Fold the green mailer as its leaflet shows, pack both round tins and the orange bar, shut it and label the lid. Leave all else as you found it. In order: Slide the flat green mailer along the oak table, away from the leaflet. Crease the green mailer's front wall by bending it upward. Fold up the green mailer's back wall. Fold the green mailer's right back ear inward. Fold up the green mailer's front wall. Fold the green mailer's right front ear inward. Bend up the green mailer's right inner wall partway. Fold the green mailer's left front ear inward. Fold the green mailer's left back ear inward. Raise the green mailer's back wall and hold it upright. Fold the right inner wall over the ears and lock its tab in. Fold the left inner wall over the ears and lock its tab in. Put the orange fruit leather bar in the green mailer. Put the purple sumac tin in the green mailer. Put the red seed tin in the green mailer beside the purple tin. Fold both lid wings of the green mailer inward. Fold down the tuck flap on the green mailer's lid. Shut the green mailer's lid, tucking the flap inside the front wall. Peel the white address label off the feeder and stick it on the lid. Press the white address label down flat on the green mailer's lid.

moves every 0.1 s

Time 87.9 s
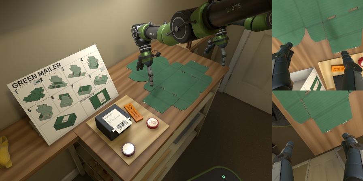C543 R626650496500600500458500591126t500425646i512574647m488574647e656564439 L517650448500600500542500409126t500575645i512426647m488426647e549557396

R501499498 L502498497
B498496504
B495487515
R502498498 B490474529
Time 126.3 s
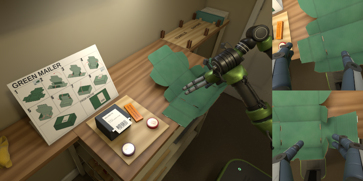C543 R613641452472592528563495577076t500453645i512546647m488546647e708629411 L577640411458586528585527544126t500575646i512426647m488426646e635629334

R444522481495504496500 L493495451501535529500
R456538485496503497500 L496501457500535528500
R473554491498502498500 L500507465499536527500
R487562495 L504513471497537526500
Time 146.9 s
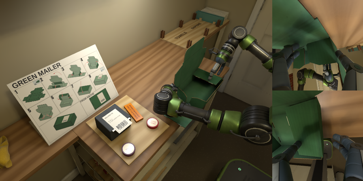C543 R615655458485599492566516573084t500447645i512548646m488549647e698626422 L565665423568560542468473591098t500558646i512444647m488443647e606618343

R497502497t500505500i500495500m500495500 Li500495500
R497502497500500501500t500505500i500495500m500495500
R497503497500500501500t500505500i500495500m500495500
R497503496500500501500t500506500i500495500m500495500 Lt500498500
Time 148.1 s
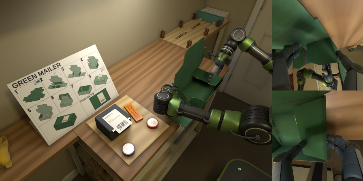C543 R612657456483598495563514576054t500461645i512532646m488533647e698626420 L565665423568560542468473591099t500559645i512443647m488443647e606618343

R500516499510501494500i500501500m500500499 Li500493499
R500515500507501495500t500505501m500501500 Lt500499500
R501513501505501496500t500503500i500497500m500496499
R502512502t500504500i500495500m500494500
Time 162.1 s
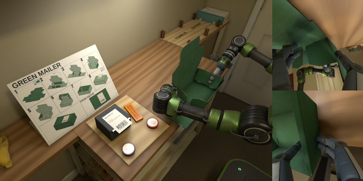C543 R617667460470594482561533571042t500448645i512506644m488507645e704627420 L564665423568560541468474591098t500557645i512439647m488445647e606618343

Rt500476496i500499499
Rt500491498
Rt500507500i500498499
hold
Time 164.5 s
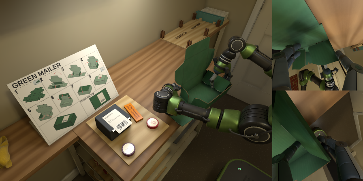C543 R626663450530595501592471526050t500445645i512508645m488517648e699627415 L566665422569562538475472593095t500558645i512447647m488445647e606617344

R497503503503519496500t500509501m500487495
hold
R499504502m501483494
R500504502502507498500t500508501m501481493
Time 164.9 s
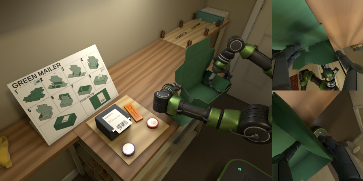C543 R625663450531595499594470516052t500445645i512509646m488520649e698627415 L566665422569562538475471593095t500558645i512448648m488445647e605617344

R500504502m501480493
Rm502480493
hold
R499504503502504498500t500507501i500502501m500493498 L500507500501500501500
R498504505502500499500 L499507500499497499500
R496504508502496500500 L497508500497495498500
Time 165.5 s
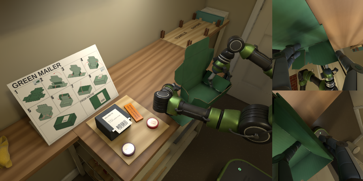C543 R625663451530595499594470517053t500446645i512511647m488522649e698627415 L566665422569562538474472593095t500558645i512447647m488445647e605617344

R495504511502493502500 L496509500496493497500
R495503512502490503500t500506500m500492497 L496509500496493497500t500501500i500494499m500498500
R495503513502487504500t500507501i500495498m500488496 L496510499496492497500
R495503512502485505500t500508501 L497509499497493498500i500493499m500498500
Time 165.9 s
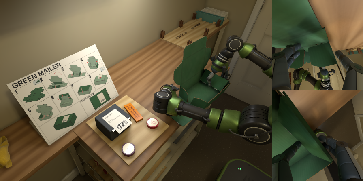C543 R623663454525597505592474530051t500447645i512510646m488519648e697627416 L564666423569560540465480591095t500558645i512448647m488444647e606618344

R495503512501483506500 L498508499498496499500i500491499
R495502512501482506500m500493498 Li500490499
R495502512501481507500 Li500489499
R495501511500480507500 Li500488498
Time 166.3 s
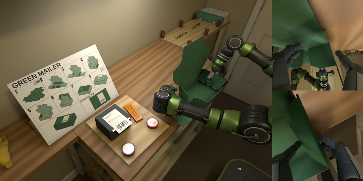C543 R621663457518598509587480546047t500448645i512508646m488515647e698627417 L564667423569560540462483591095t500558645i512448647m488443647e606618344

R496501510500480508500m500498499 Li500487498
R497500509500481508500i500498499 Li500486498
R498500508500482508500i500499500m500497499 Li500485498
R499500506500485506500 Li500484498
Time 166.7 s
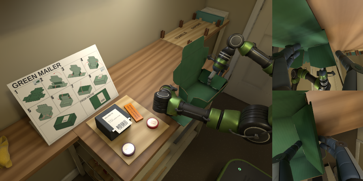C543 R619663460506599512575488565044t500449646i512508646m488512646e698627418 L564667423569560540462483591096t500558645i512447646m488443647e606618344

Rt500506500 Li500483498
Ri500498499m500498499
Li500482497
Rm500499500 L502506497i500481497
Rt500506500
Li500480497
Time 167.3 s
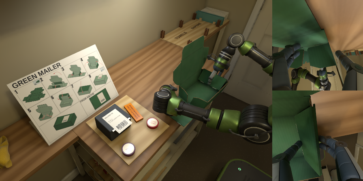C543 R619664461503599512571489570042t500450645i512507645m488510645e699627418 L564666423569560540462483591096t500558645i512446647m488443647e606618343

Li500479496
L501505497i500478496
L498499496501500501500
L496491494501500500500i500477495
L498487491502498495500
Rt500506500i500496499m500499500 L502483490504497490500i500496498
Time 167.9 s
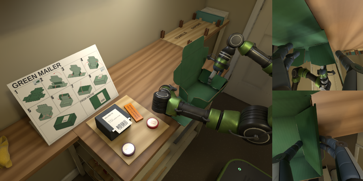C543 R619664461503599512571489569041t500451645i512509646m488510645e699627418 L563665422569560541462483591106t500558645i512426643m488443647e606618343

Rt500507500i500494498m500497499 L509485488504495485500i500512503
Rt500507500i500493498m500496499 L513489486504492484500i500516504
Rt500509500i500492497m500495498 L515494486503487486500i500514503
Rt500510500i500491497m500495498 L515497486502483489500
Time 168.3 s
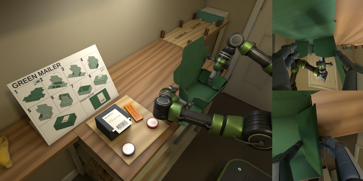C543 R619664461503599512571489569039t500452645i512508646m488509645e699627418 L566661418574546549452486587100t500558645i512439646m488443647e610621338

Rt500511500i500491497m500494498 L514499487501480492500
Rt500511500i500490497m500494498 L513499489500479494500
Rt500512499i500489496m500493498 L509499492500484496500i500501500
Rt500513499i500488495m500492497
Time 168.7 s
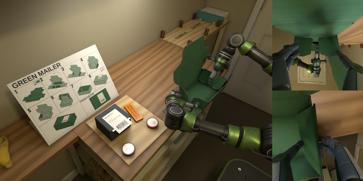C543 R619664461503599512571489569037t500453645i512507646m488508645e699627418 L569660415565541564433491574099t500558645i512442647m488443647e623627331

Rt500514499i500487495m500491497
Rt500515498i500486494m500491496
Rt500516499m500490496
Rt500517499i500486494
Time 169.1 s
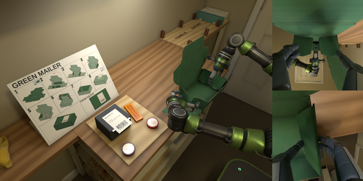C543 R619664461503599512571489569034t500455645i512506646m488506645e699627418 L569660414564540566431491572098t500558645i512442646m488443647e625627330

Rt500517498i500485493m500489495
Rt500518498i500484493
Rt500519498i500484492m500488495 L502499499
Rt500517498i500485493m500489495 L503499498
Rt500520497i500483491m500488494
Rt500521497i500482491m500487494 L502499499
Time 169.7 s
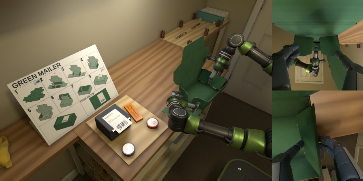C543 R619664461503599512571489569033t500455645i512505646m488506645e699627418 L570660414564540566431491572098t500558645i512442646m488443647e625628330

Rt500522497m500486493
Ri500481490
Rt500523497i500480490m500485493
Rt500524496i500480489m500485492 Lt500503500i500498500m500497500
Lt500515498i500486498m500485498
Lt500530491i500471492m500474493
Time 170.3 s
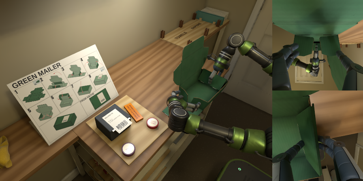C543 R619664461503599512571490569032t500456645i512505646m488505645e699627418 L570660414564540566431491572106t500562645i512439646m488439647e625628330

Lt500538484i500462484m500463485
Lt500529485m500471486
Lt500518488i500481488m500479488
Lm500490493
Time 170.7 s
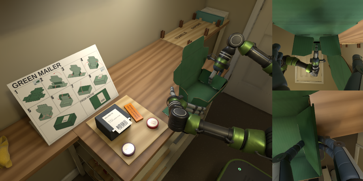C543 R619664461503599512571490569032t500456645i512505646m488505645e699627418 L570660414564540566431491572126t500598631i512404633m488405634e625628330

hold
hold
Rt500518498i500484492m500489495 L511502508500499500500
Rt500516499i500485493m500490496 L521505515
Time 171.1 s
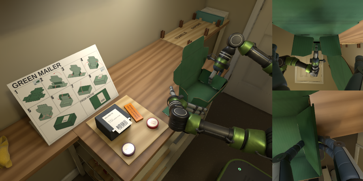C543 R619664461503599512571490569032t500456645i512505646m488505645e699627418 L571660415564540566431491572126t500603627i512399629m488398629e626628330

Ri500485492 L526506520500498500500
Rt500519498i500483491m500488494 L524505519
Rt500522497i500481490m500486493 L521504517501499500500
Rt500525496i500480489m500485492 L517502515
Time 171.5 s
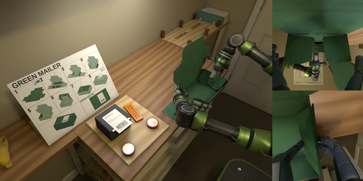C543 R619664461503599512571490569032t500456645i512504646m488505645e699627418 L579662421563540567430491571126t500603627i512399629m488398629e631629330

L512502511
Rt500522497i500482490m500487493
Rt500516498i500485492m500491495
Rt500519498i500483491m500489494
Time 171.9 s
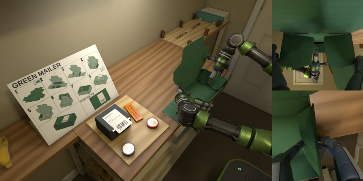C543 R619664461503599512571489569032t500456645i512505646m488505645e699627418 L581663423562539568430490570126t500603627i512399629m488398629e632629330

Rt500522497i500481490m500487493
Rt500525496i500480488m500485492 L502499500
Li500510506m500510506
Li500513508m500513508
Ri500480489 Li500513508m500513508
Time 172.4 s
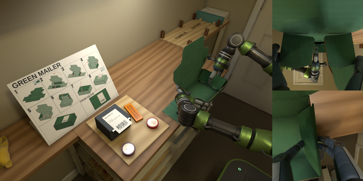C543 R619664461503599512571490569031t500457645i512504646m488505645e699627418 L581663423562539568429490570126t500603627i512406634m488404633e632629329

Li500511507m500497498
Li500512508
Lt500495504i500502501m500505503
Lm500507504
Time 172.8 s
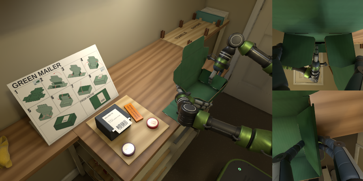C543 R619664461503599512571489569031t500457645i512504646m488505645e699627418 L581663423563539567430491571126t500603627i512411637m488405633e632629329

hold
Li500504502m500503502
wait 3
Rt500499501i500479488
Rt500498502
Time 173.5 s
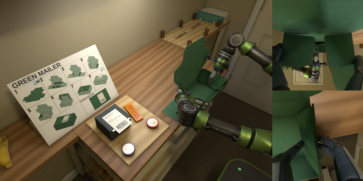C543 R619664461503599512571489569031t500456645i512504646m488505645e699627418 L581663423562539568430490570126t500601628i512411637m488406634e632629329

hold
Rt500504502
Rt500510502
Rt500515500m500489494
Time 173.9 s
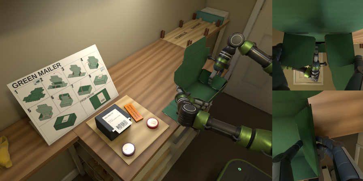C543 R619664461502599512571490569033t500452647i512501645m488502644e699627418 L581663423562539568430490570126t500601628i512412637m488406634e632629329

hold
hold
hold
Rt500495499i500499500m500499500 Lt500499502
Rt500491498
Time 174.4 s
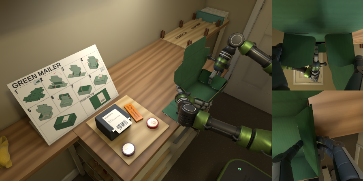C543 R619664461502599512571490569035t500451646i512503646m488503645e699627418 L581663423562539568430490570126t500603627i512412638m488407634e632629329

Rt500489497i500499500m500499500 Lt500497502i500504502m500503502
Rt500491496i500497498m500497498 Lt500495504
Rt500497498i500495497m500496497 Lt500495503
Rt500505501i500493496m500494496
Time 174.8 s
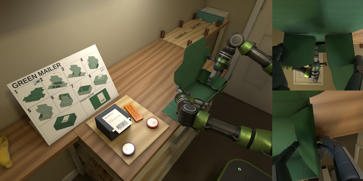C543 R619664461503599512571489569045t500442642i512503645m488504644e699627418 L581663423562539568430490570126t500601628i512413638m488408635e632629329

hold
hold
Lt500498502i500504503m500503502
hold
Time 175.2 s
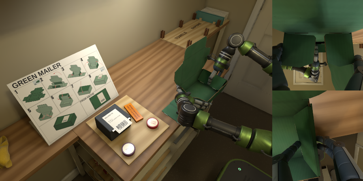C543 R619664461503599512571489569040t500446644i512503645m488503644e699627418 L581662423562539568430490570126t500600629i512413638m488408635e632629329

hold
Lt500496503i500505503m500502501
L501500500
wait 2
L501499499
L500499499
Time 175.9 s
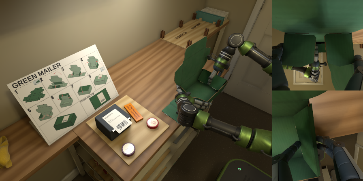C543 R619664461503599513571489569040t500446644i512503645m488503644e699627418 L581662423562539567430490571126t500600629i512414639m488409636e632629329

hold
L500499499
L500499498
hold
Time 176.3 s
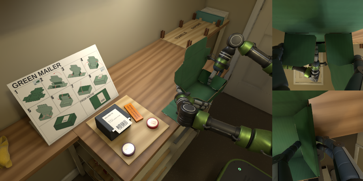C543 R619664461503599512571489569039t500446644i512502644m488502643e699627418 L580662423562539567430490571126t500599629i512414639m488410636e632629329

hold
Lm500504502
hold
hold
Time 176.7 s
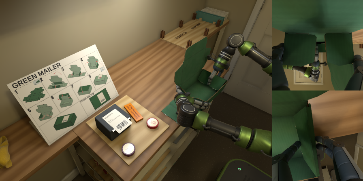C543 R619664461503599512571489569038t500446644i512501644m488502643e699627418 L580662422563539567430491571126t500599629i512414639m488412637e632629329

hold
Lt500480513i500506505m500506505
Lt500477514
Li500507505
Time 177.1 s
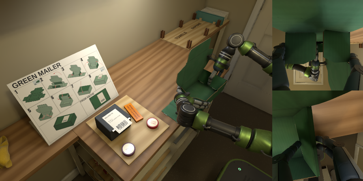C543 R619664461503599512571489569038t500447644i512502644m488502643e699627418 L579662422562539568429490570126t500589637i512415641m488416640e632629329

Lt499487506i500511505m499507504
Lt499491505i500512506m500502502
Lt499491504
Lt499491505i500510505m501500501
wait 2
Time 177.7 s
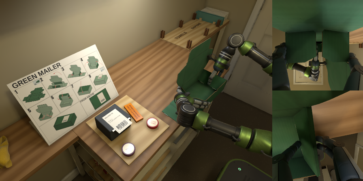C543 R619664461503599513571489569039t500447644i512502644m488502643e699627418 L580662422562539568430490570126t500588637i512416642m488415641e632629329

R500500499501500502500t500512501i500498500m500500501
R500501499502499503500t500523500i500492496m500494498
R500501499503499504500t500530497i500485492m500487494
R501502499504499504500t500521497i500483490m500485492
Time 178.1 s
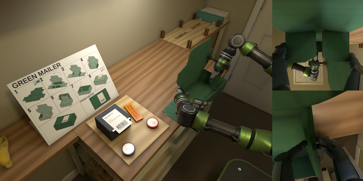C543 R619664461501599514571489570021t500464645i512502645m488502644e700627417 L580662422562539568429490570126t500588637i512416642m488415641e632629329

R500502498504499504500t500518496i500477490m500479491
R499502497504499503500t500513497i500480491m500480492
Rt500511497
R498503497501500502500
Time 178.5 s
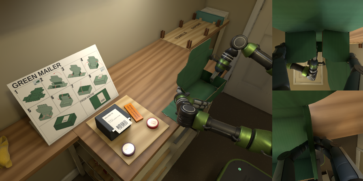C543 R620664462497598519571489570004t500474643i512496644m488496643e702628416 L579662422562539568429490570126t500588637i512416642m488415641e632629329

Ri500483490
R498504497500500501500t500512496i500486492m500487493
hold
R498505497
hold
R498505497
R498506497t500511497
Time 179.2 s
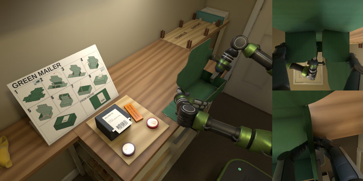C543 R620665462496598519571489569004t500475643i512496644m488496643e703628415 L579662422562539568429490570126t500588637i512416642m488415641e631629329

hold
hold
R498507497
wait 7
R499504498 L504501503
R499502500 L503501503500500500500
R498501502500499500500 L503501503500499500500
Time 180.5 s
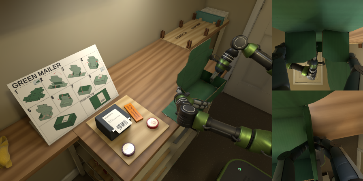C543 R620664462496598519571489570004t500475643i512496644m488496643e703628415 L579662422562539568429490570126t500588637i512416642m488415641e631629329

R497500503 L502501503
R496500504501498500500i500487493 L502501504500498500500
R495500505501497500500 L501501504500498500500
R495500504 L502501503500498500500
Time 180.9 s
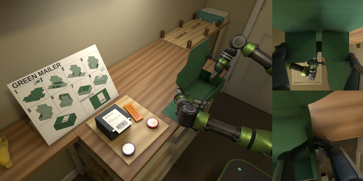C543 R618664463496598519570489571004t500474643i512495644m488495643e702628416 L579662423560539570427490568126t500588637i512416642m488415641e632629329

R495500503500498500500 L502501503500498500500
R496500502500498500500 L502501502
R496501502
Rt500512496m500487493 L502501502
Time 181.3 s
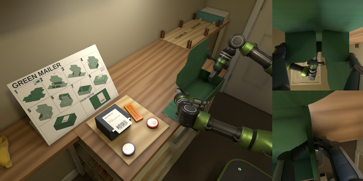C543 R617664464496598519568489572004t500474643i512495644m488495643e700627417 L578662423559539571426490567126t500588637i512416642m488415641e633629329

hold
L502501502499500500500
hold
hold
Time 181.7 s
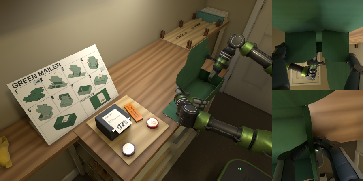C543 R617664465496598519568489572004t500474643i512495644m488495644e700627418 L578662423558540571426490566126t500588637i512416642m488415641e633629329

hold
R499500499t500506499i500493497m500493497
R500499499t500499500i500499500m500499500
R500499500t500498500i500501500m500501500
R501498500t500497500i500502500m500502500
R501496497498500501500t500497500i500503499m500503499
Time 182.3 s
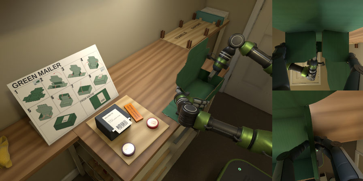C543 R617664465496598519568489573011t500471644i512499645m488499645e700627418 L578662423558539571426490566126t500588638i512416642m488415641e633629329

R503492493496500501500t500492501i500513500m500513500
R504481486492499502500t500489501i500524500m500526500
R505469480489499503500t500488501i500523499m500527500 L502501500
R501462478489499504500t500491501i500518501m500518501
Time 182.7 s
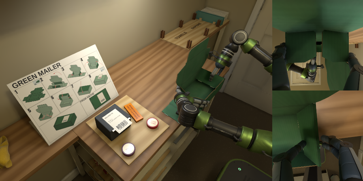C543 R618658460493599511568497574045t500459645i512520645m488522645e700627418 L579662423559540571426490567126t500587638i512416642m488415641e633629329

R495462481490500505500t500499501i500508502m500507502
R492476485492500505500t500505501i500503502
R492491489494500504500t500508500m500499501
R495504493t500508500
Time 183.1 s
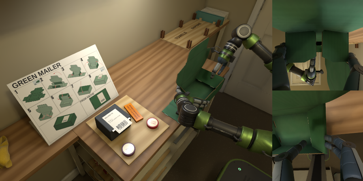C543 R615650455488599503567506574047t500461646i512525647m488526647e699627419 L579662423559540571426490567126t500587638i512416642m488415641e633629329

R498509496t500507500
R500510498t500507500
R500511499t500507500
Rt500506500m500497501
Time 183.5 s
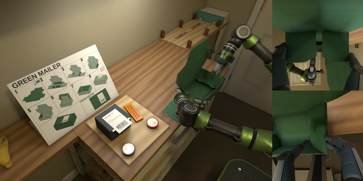C543 R615651455488599502567507574038t500471646i512525647m488527645e699626419 L579662423559540571426490567126t500587638i512416642m488415641e633629329

Rm500496502
Ri500501500
hold
Rm500497503
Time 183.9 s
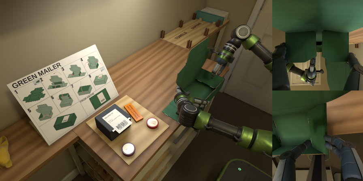C543 R615651455488599502567506574034t500474646i512524646m488526645e699626419 L579662423559540571426490567126t500587638i512416642m488415641e633629329

Ri500502500m500497503
R500508498i500503500
R500503498i500501500m500497503
R500497498
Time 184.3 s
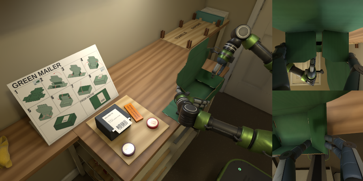C543 R615651455489599502567506574035t500474646i512526646m488526647e698626419 L579662423559540571426490567126t500587638i512416642m488415641e633629329

R500499498m500497503
R501504499
R501509499
R501513499m500496499
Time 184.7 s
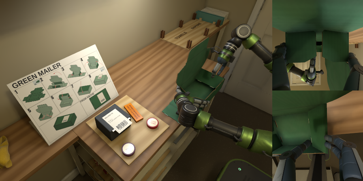C543 R615650455488599502567507574035t500474646i512526646m488526648e699626419 L579662423559540571426490567126t500587638i512416642m488415641e633629329

R501514499
R500514499
R500513498
hold
